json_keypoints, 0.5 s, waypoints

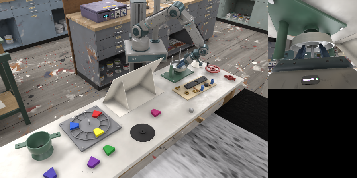R 310 284 89, -28 -66 -69, 92 -40 1, 48. Base. Camera 1821 -207 952, -81 7 -58, 9 100 0
{"arm": {"points": [344.4, 363.1, 172.0, 279.3, 297.1, 88.6, 341.5, 270.1, 89.0]}, "base": [0.0, 0.0, 0.000]}

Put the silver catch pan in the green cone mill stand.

{"arm": {"points": [344.7, 363.3, 159.6, 284.3, 295.4, 76.0, 337.3, 272.5, 76.4]}}
